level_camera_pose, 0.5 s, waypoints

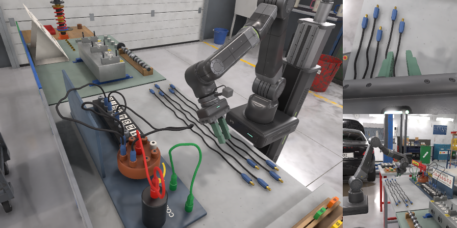R 207 488 586, 44 78 -44, -71 -1 -71, 23. Base. Camera 590, 4 57 82, 100 -6 0
R552622397544578456429499429023 B500500500

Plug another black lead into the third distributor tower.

R561630389541565436416500446023
